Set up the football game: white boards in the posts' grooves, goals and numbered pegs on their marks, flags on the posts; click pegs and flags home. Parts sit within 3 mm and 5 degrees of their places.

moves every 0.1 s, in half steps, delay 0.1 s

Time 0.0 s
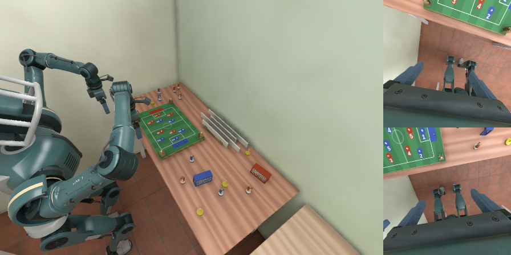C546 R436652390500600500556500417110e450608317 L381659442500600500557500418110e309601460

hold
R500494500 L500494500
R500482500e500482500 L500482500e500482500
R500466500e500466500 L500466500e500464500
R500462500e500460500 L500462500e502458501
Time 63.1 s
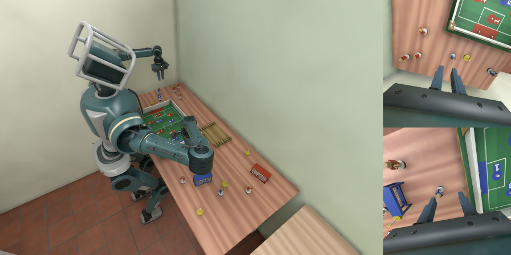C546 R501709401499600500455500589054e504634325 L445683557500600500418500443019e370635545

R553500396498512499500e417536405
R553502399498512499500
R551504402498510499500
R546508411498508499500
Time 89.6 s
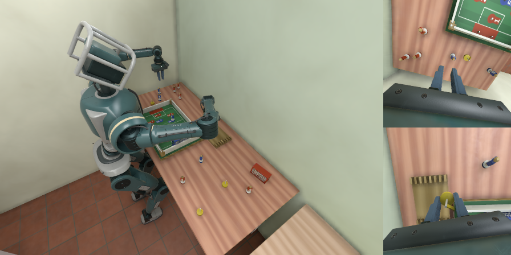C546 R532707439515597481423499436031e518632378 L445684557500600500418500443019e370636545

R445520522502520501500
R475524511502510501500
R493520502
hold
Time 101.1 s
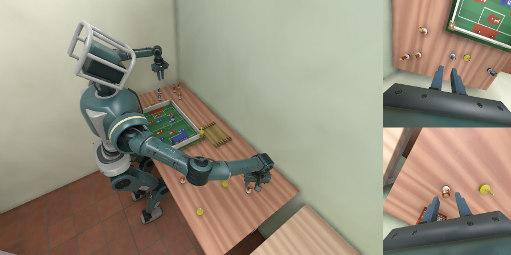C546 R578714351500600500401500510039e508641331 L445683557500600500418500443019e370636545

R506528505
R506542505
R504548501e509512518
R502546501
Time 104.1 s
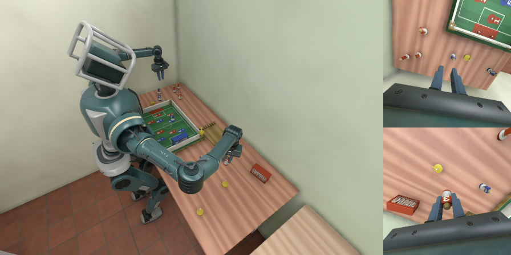C546 R546699381500600499405501530021e501635322 L445683557500600500418500443019e370636545

R412502578502516501500
R412502578502516501500
R412502578500516500500
R416502576500516500500e532482555
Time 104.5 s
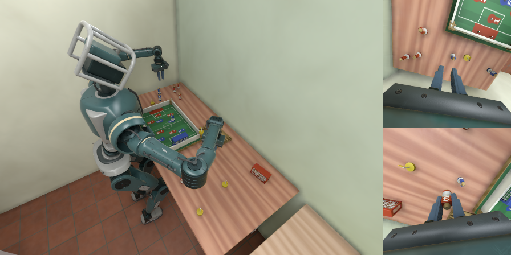C546 R528700397500600500409500541021e504634327 L445683557500600500418500443019e370636545

R415500575502516501500e531476560
R413500576502516501500e534482572
R413500576502516501500e533486582
R413500576500516500500
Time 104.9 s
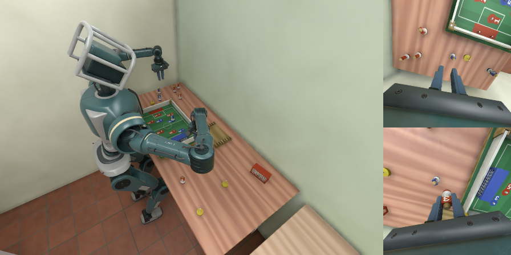C546 R510700413500600500414500551021e511631339 L445683557500600500418500443019e370636545

R413500576500516500500
R412500578502516501500
R415500577502516501500e511488615
R413500576500516500500e501486623
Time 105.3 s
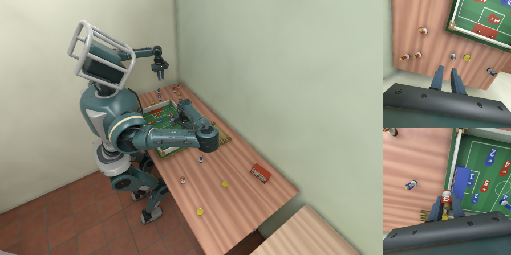C546 R492700429500600500420500560021e517628360 L445684557500600500418500443019e370635545

R413500576500516500500e494490620
R413500576502516501500e483498621
R416500576502516501500e474498616
R413500576502516501500e464500616
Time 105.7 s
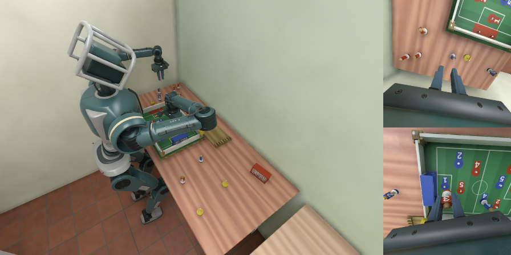C546 R474700445500600499427501569021e516626386 L445683557500600500418500443019e370635545

R413500576500516500500e456500609
R412500578500516500500
R416504576500514500500
R415508575502514501500
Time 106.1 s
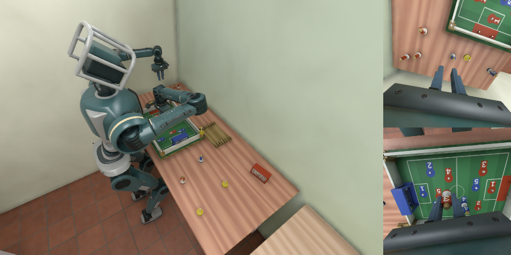C546 R456700461500600499436501577021e507626410 L445684557500600500418500443019e370636545

R420520571502514501500
R424534567502514501500
R438554555502512501500
R455570541500508500500
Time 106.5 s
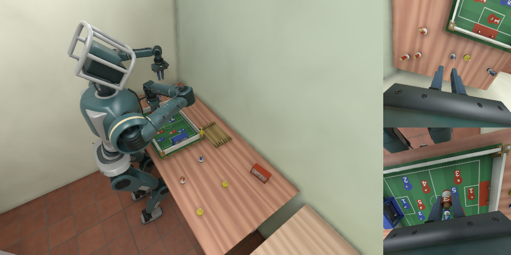C546 R439704476500600499444501583021e493630428 L445683557500600500418500443019e370636545

R478564523501504498500
R492548509
R500524500
R501510498
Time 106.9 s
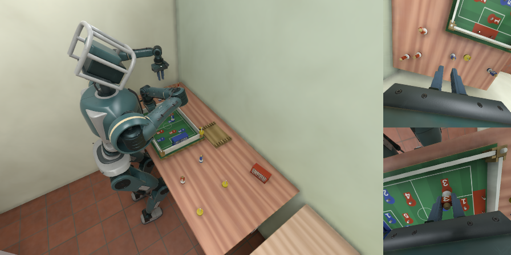C546 R432716482500600499448501585021e485637435 L445683557500600500418500443019e370636545

hold
hold
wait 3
R500504500
R500508500500500503500
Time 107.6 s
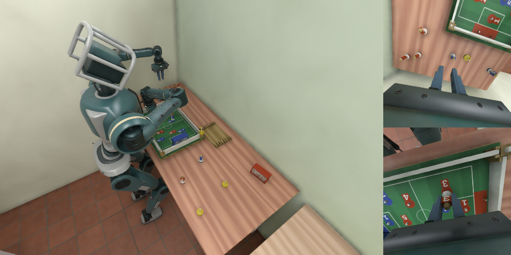C546 R432717482500600500447501585021e485638435 L445683557500600500418500443019e370636545

R498512499
R501514498
R500518500
R500524500
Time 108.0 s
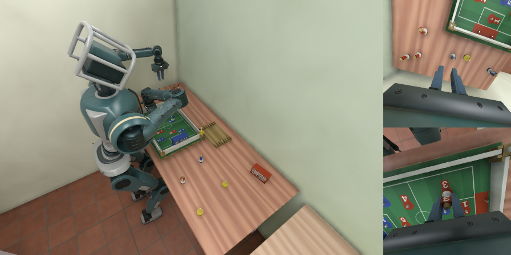C546 R432719482499600500447500585021e486639435 L445683557500600500418500443019e370636545

R501530498
R501536498
R501534498
hold
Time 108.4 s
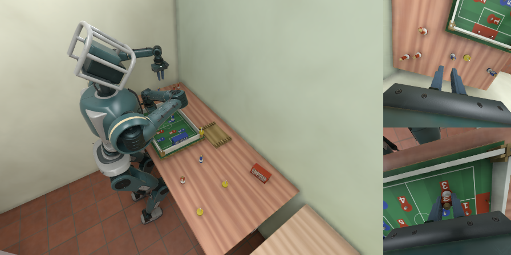C546 R432721482499600500447499585021e485640435 L445683557500600500418500443019e370636545

hold
R501522498
R501514498
R501506498
R501498498
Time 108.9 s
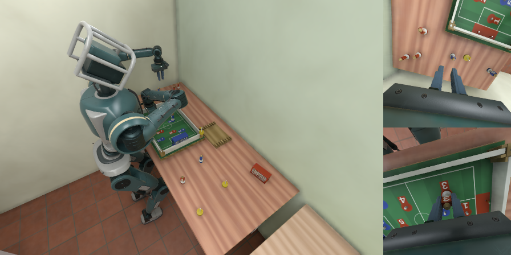C546 R432721482500600500447500585021e485640435 L445684557500600500418500443019e370636545

hold
R501496498
hold
hold
R501496498500500500511
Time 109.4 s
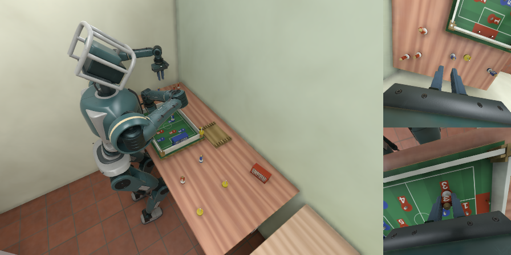C546 R432721482499600500447499585021e486640435 L445683557500600500418500443019e370636545

hold
hold
hold
hold
hold
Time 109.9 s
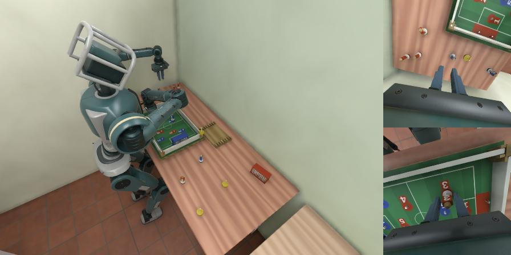C546 R432721482499600500447499585032e486640435 L445683557500600500418500443019e370636545

R500486500 L506500508500494500520
R500466500 L513500516500488500500
R500434500 L524500530500478500500
R500408500 L534500544500470500500
R501392498 L542500553500464500500e551488501
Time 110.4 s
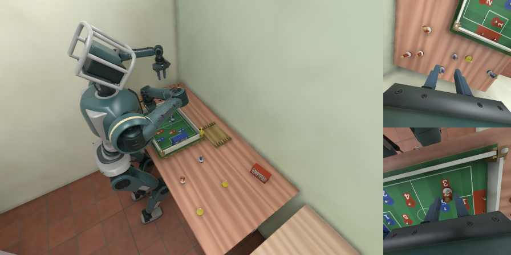C546 R432714482499600500447499585032e487636434 L448683560500600500423500436039e373635545

R508392494500496500500 L542502553502462501500
R524396481500486500500 L542502556502462501500
R541412469500478500500 L542510556500462500500
R560446456498470499500 L543526554501462498500
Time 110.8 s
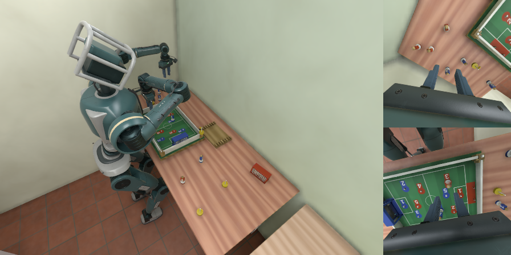C546 R435689479499600501442499582032e492623427 L458684572500600500446499416039e389634545

R570478447498464499500 L540544552503464500500
R573496444500460500500 L534568544502470501500
R576500443500460500500 L527586536502476501500
R576502443498460499500 L516596524500484500500
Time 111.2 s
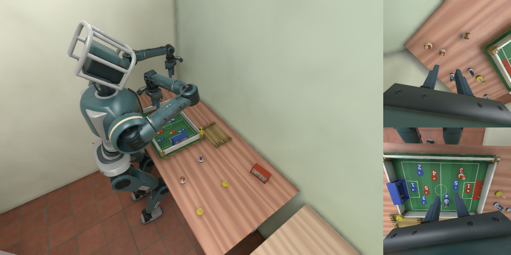C546 R448684470499600501425499567032e501622417 L465692581500600499465499406039e400637543

R577502442498460499500 L508594515501492498500
R574500442498460499500 L503574505
R574500442500460500500 L503548503
R576500443500460500500 L502522501
